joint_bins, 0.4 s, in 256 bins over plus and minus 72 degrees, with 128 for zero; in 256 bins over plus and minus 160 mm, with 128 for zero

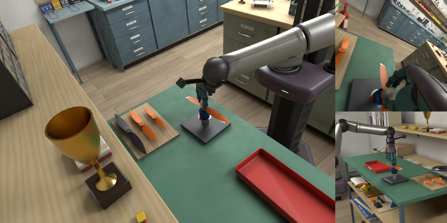R joints -56 55 -76 89 16 81 97, 501 -20 135, 2 -1 -100, -43 -90 0, 24, tips 15 27 125, 24 65 126, 6 67 126, -10 40 66, -21 40 59. Torso joints 651. Camera 905 517 711, -31 -68 -67, -83 53 -15

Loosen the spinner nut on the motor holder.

132 130 128 124 131 136 136 15 129 135 126 128 124 127 128 125 126 128 128 128 128 128 127 128
